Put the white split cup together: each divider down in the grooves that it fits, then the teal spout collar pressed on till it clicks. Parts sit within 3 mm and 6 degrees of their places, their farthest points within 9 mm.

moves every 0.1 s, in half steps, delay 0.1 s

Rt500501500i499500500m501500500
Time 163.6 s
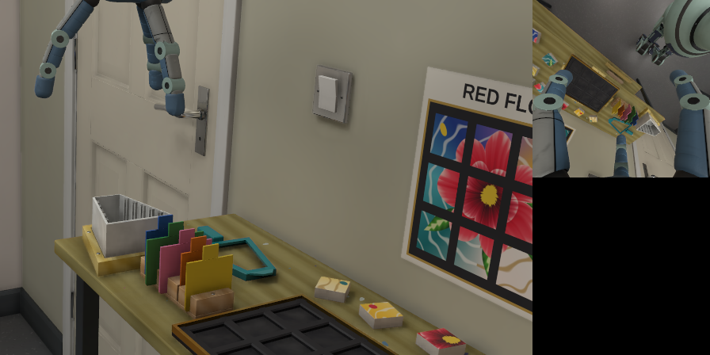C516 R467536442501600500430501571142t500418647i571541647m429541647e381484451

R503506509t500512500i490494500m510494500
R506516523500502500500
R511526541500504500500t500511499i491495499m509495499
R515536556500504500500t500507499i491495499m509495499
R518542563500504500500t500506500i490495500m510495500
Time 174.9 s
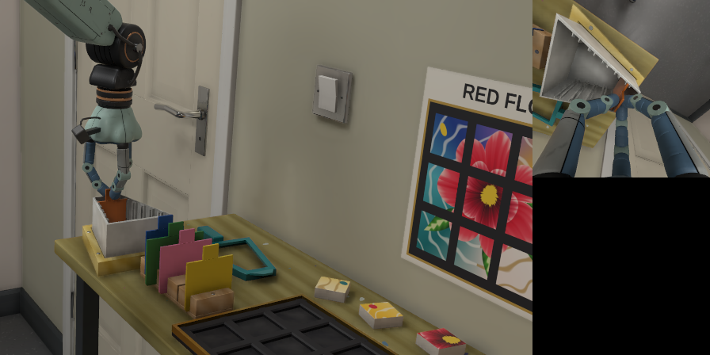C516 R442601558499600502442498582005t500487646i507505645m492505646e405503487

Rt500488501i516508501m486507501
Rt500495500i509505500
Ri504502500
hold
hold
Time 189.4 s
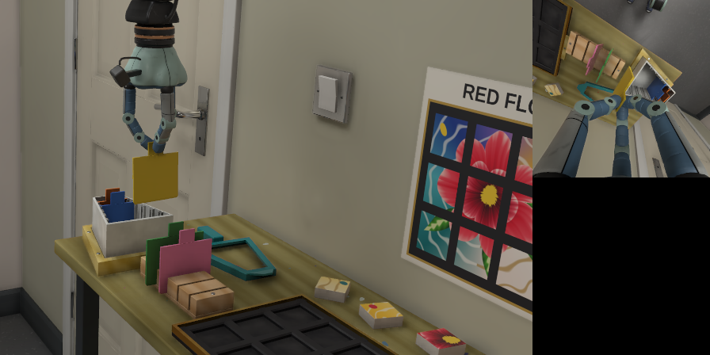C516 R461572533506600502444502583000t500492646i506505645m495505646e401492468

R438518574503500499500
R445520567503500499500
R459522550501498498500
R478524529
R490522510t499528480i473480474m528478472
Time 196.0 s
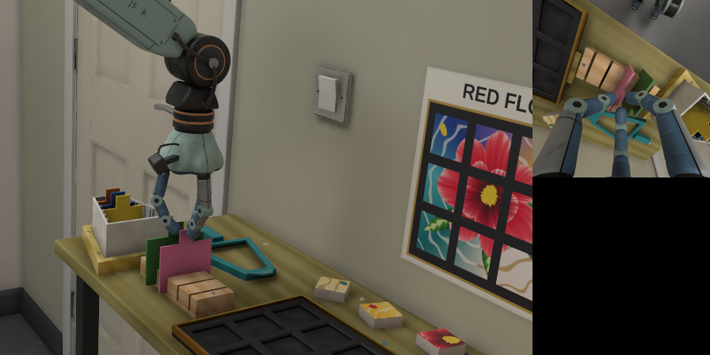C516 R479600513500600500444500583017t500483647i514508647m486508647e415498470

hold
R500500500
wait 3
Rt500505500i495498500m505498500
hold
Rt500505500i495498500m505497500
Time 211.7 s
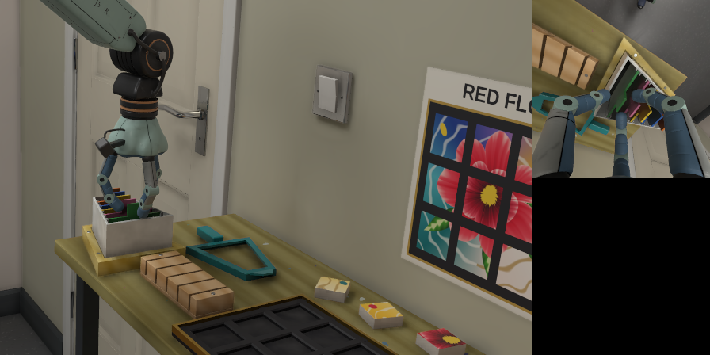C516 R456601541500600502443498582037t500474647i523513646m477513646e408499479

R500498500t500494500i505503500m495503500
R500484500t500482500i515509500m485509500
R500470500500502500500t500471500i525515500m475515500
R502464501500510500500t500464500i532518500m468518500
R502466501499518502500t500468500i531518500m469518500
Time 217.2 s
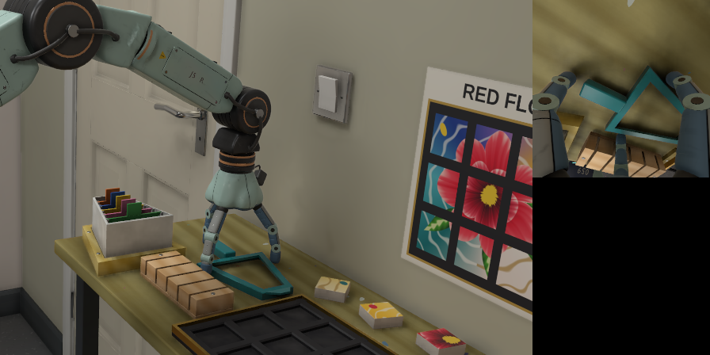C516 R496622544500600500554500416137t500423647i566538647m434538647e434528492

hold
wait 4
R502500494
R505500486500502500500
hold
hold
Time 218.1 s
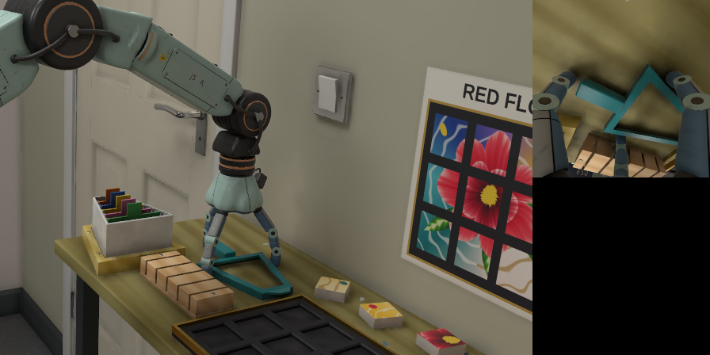C516 R496622543500600500554500416138t500423647i567538647m433538647e434527491

hold
Rt500506500i496498500m504498500
hold
Ri496498500m504498500
Rt500502500i496498500m504498500
Rt500498500i499499500m504498500
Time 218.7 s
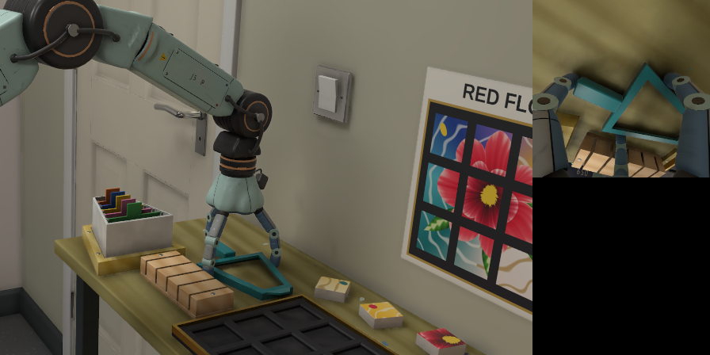C516 R496622543500600500554500416129t500428647i563536646m438536647e434527491

Rt500499500i498499500m501500500
Rt500512502i483490503m516491503
Rt500525502i466481501m533482501
R500498500t500534501i455474497m545475497
R502486501i455475497m544475496
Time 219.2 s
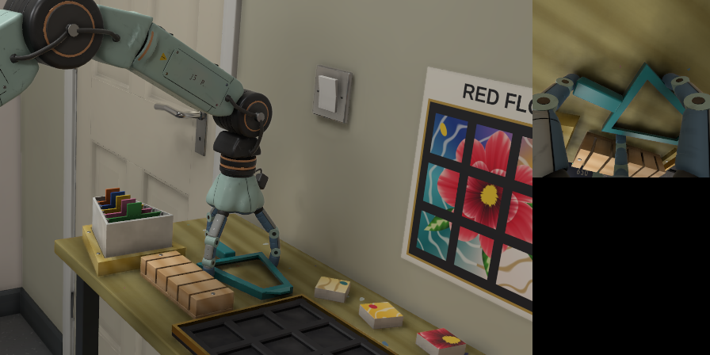C516 R496622543500600500554500416124t500430647i562534647m440534647e434527491

R502468501
R500456500500498500500
R498452499500494500500
R498458499500486500500i455476496m544477496
R496464499500476500500
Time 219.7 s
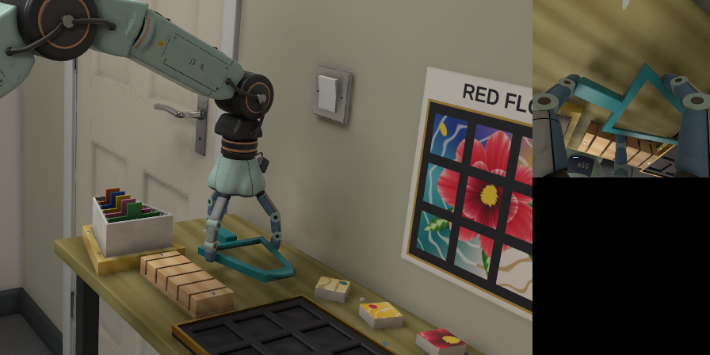C516 R496612543500600500557500418123t500430647i561534647m440534647e432523489

R491468499500464500500
R487470498502456501500
R485472497502452501500
R482474498499446502500
R479474498499440502500
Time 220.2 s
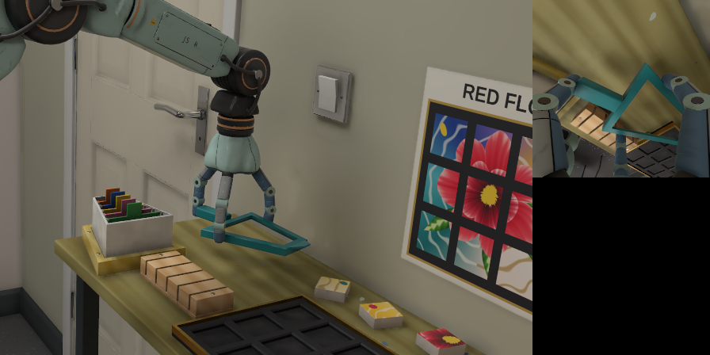C516 R493604542500600501584500445123t500430647i561534647m440534647e429518487

R476476496501436503500
R475478495501432503500
R475478498501428503500i455477496m545477496
R475480498499426502500
R473482496500424500500
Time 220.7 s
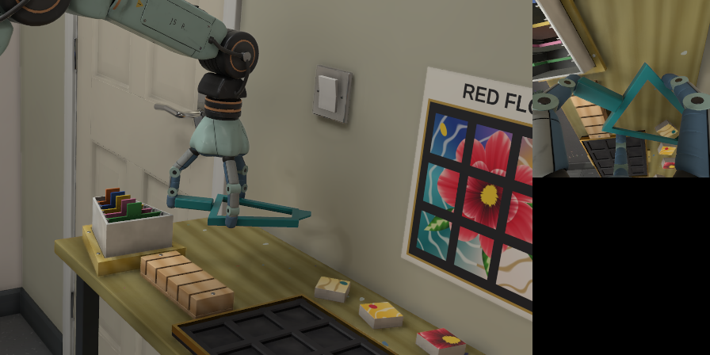C516 R487597541498600500600502506123t500431647i561534647m440534647e424513485

R472484495499422502500
R472484495499420502500
R471484497499420502500
R469486496499422502500
R469488496499422502500
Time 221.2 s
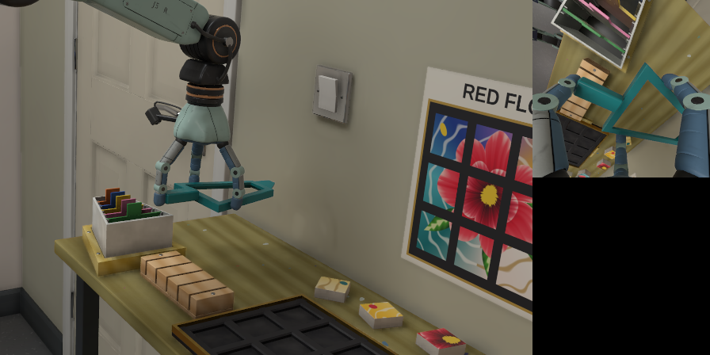C516 R479593540499600498569502572123t500431647i561534647m440534647e419507483

R469488496499424502500i454478496
R469488496499426502500
R470490494499428502500
R469492496500432500500
R467494495500436500500
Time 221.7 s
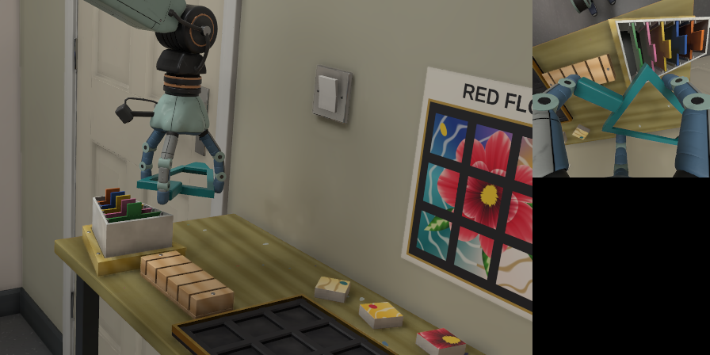C516 R470590538500600496505504600123t500431647i561535647m440534647e413502480

R467494495499442502500
R467496495499448502500m546478496
R467500495500454500500
R467504495500460500500
R473512496500468500500
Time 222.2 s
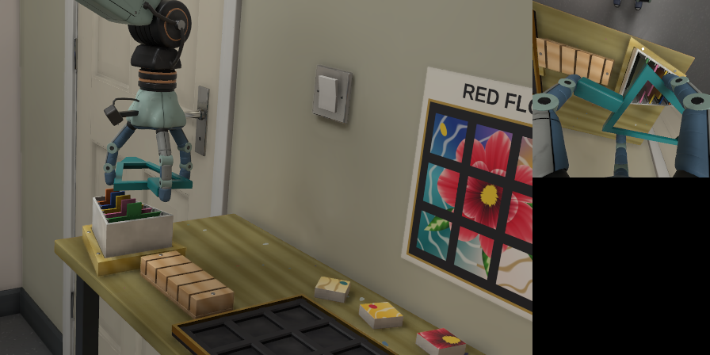C516 R461590537502600497456504590123t500431647i561535647m440534647e407497477

R482518498500478500500
R491516499500488500500
hold
R500502500
R500502500
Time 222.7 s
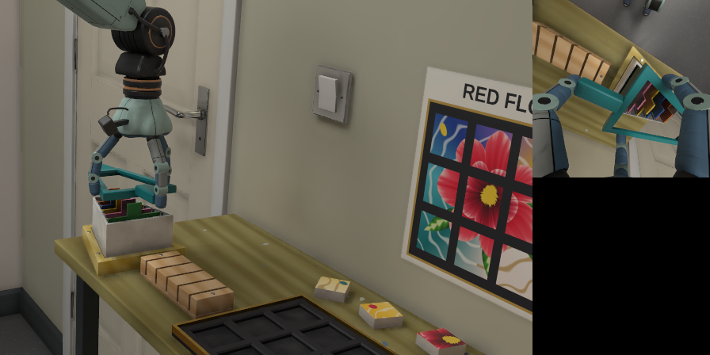C516 R458593537503600497443504582123t500431647i561535647m440534647e406497476

hold
hold
hold
R501512498501500498500
R501522498499500497500
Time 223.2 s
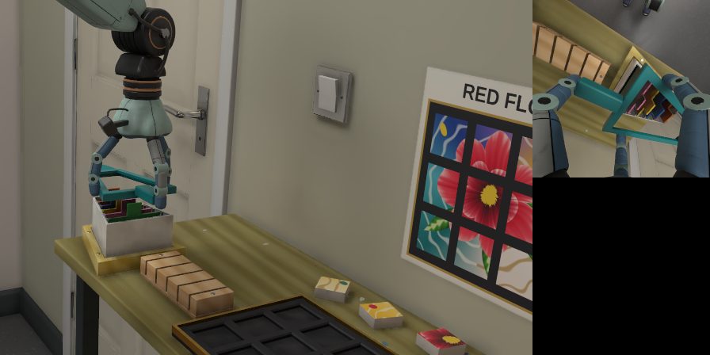C516 R458594537503600497444504582123t500431647i561535647m440534647e406497476

R500528500i453478496m546479495
R500528500
R500526500
R500520500
R499512497
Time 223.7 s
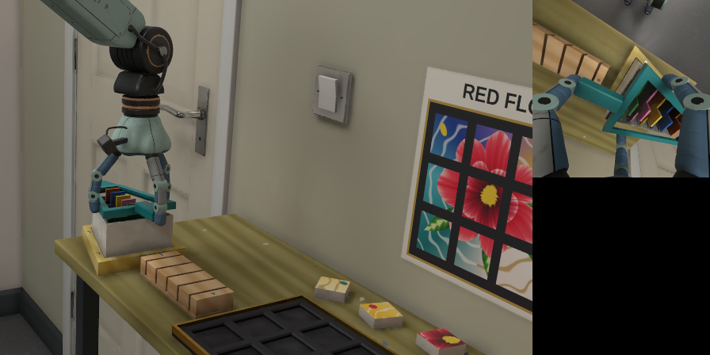C516 R458601536504600496444505582123t500431648i561535647m440535647e408499479

R502506497
R506502492
R508502488
R506504492503500499500i454479496m546480496
R502508497503500502500
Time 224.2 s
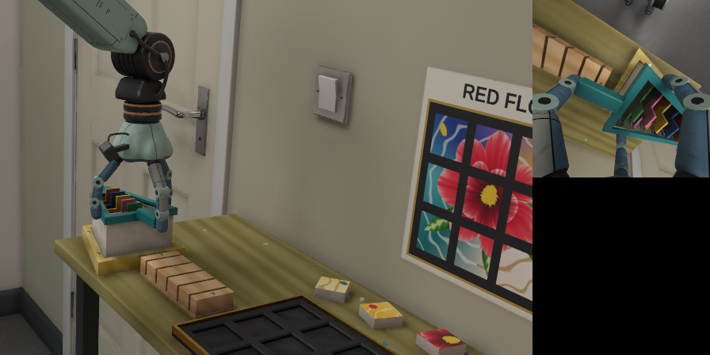C516 R459602535504600497444504583123t500432648i561536647m440536647e408498478

R501510498503500502500
R500510500503500502500
R500504500503500502500
R500502500
hold
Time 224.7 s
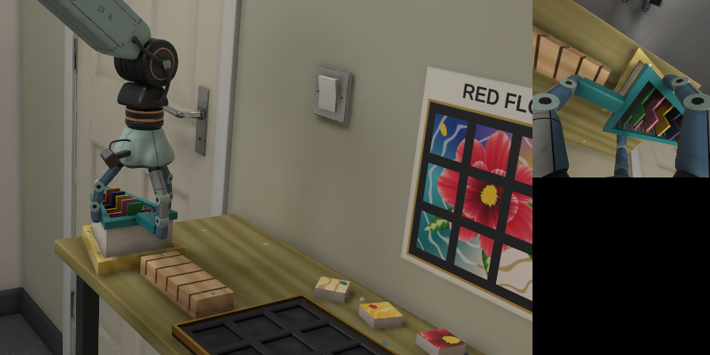C516 R459604535502600500444501583123t500432648i561536647m440536647e409499478

hold
Rt500515501i476489502m524489502
Rt500501500i500500501m500500501
Rt500498500i502501500m498501500
Rt500496500i503502500m497502500
Rt500492500i505502500m495503500
Rt500493499i505502500m494503500
Ri502500500m497501500
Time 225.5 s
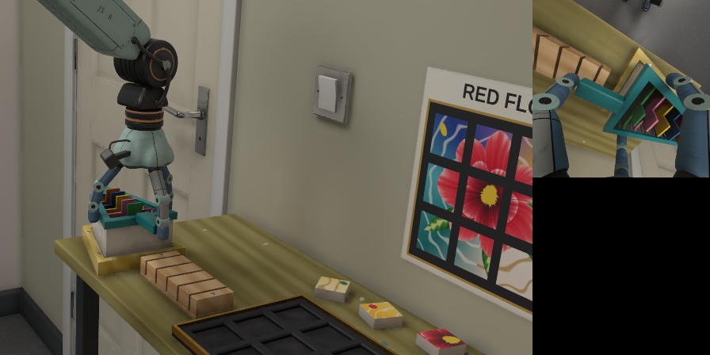C516 R459604535502600500444501583140t500423647i568540646m432540647e409499478

hold
R500496500
R500488500
R500480500
R500474500
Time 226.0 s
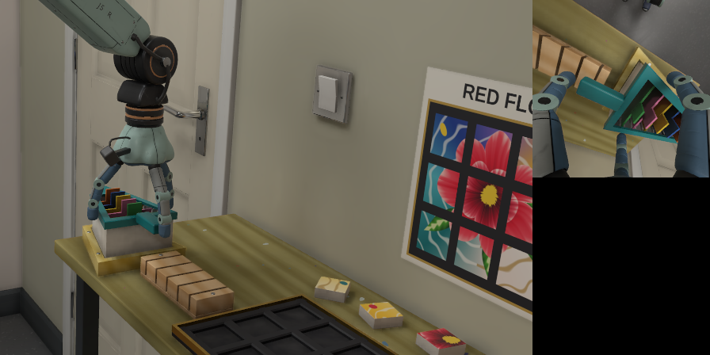C516 R459601535502600500444501583139t500422646i567539647m433539647e408498477

R500476500
R500482500
R500488500
R500492500
hold
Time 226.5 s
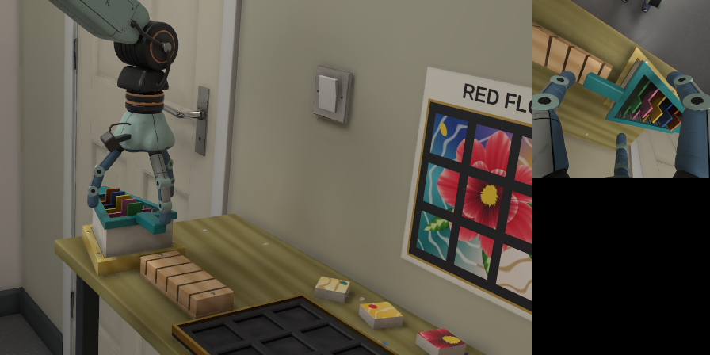C516 R459597535502600500444501583139t500422646i567539647m433539647e407497475

hold
hold
R495500507t500512500i490494500m509494500
R492498512
R490498515t500511500i490494500m509495499
R490498515t500506500i491495500m508495499
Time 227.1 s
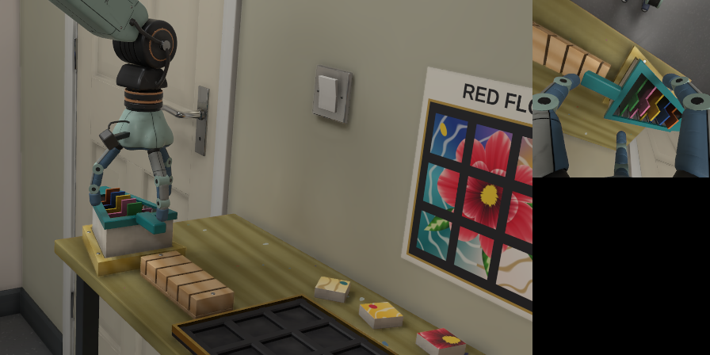C516 R458597536502600500444501583119t500433647i558534647m441534647e407497476

R490500515t500504500i490494500m509495500
R490500515t500504500i490494500m510494500
R491498513t500505500i490494500m510494500
R491498513t500507500i491495500m510494500
R490500515501500503500t500508500i496498500m504498500
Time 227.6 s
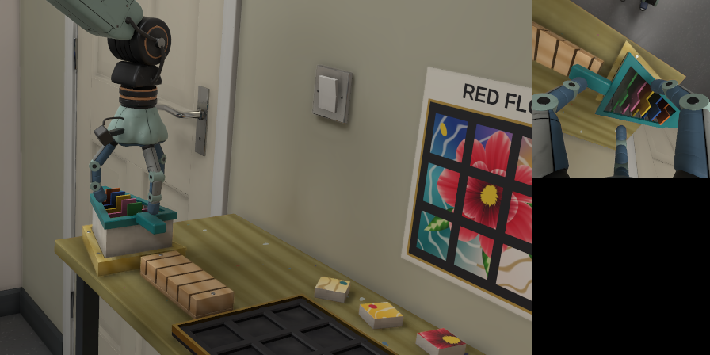C516 R455596540502600500444501583094t500440647i545526647m454527647e406498478

R492500516t500509500i496498500m504498500
R492500516t500509500m503498500
R490502515t500499500i496498500m504498500
R489504512t500510499i483490497m518490497
R492506512t500504499i495497499m505497499
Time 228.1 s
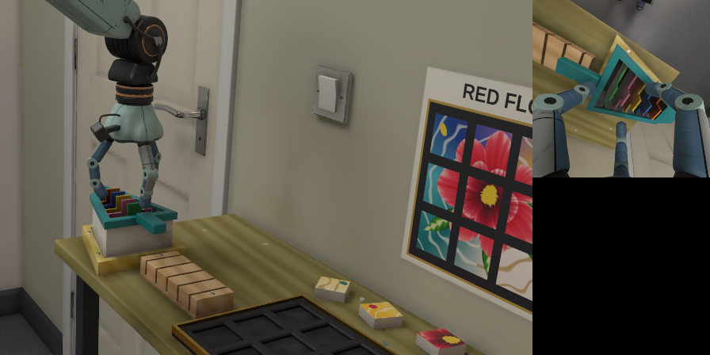C516 R452597545501600500444500583075t500450647i537521647m463522646e406499480

R495514507t500516498i486492497m515491497
R498520503t500499500i509505501m492505501
R500516500
R500510500
R500510500
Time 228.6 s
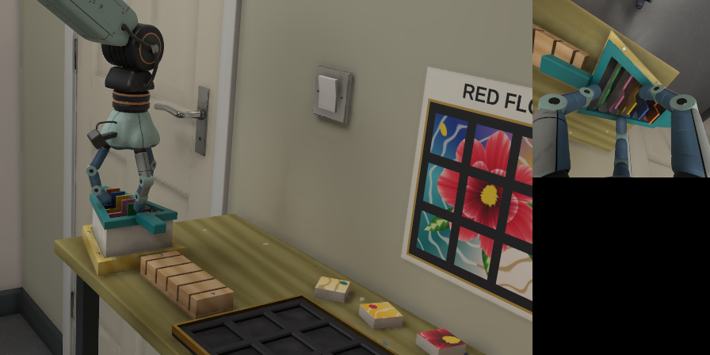C516 R452600546501600500444500583070t500456646i537521646m464521646e407500481

R500512500m498501500
R500518500m497501501
R500522500i502502501m497501501
R500528500i503502501
R500534500t500500501i503502502m496501501
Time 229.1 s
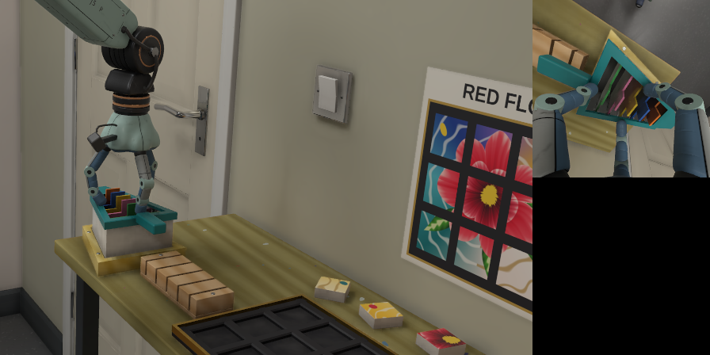C516 R452601546501600501444499583073t500454646i538522645m462522646e407500482

R498536499i503503502m496502501
R498538499i504503503
Rm495502502
hold
Ri505503503
Rt500499501m494502502
Rt500494501i511507503m489505502
R500526500t500487501i517510502m483509501
R500512500t500485501i519511502m481510501
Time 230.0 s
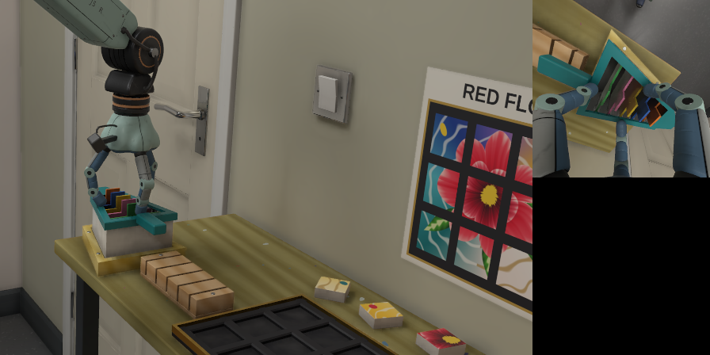C516 R452601546501600501443500582073t500454646i538522646m462522646e407500482

R500490500t500483500i521513501m479511500
R499466497t500483500i520512500m490506500
R502444497t500488499i503502499m503499500
R501440498t500498499i493496499m508496500
R500450500t500506500i490494500m508496500
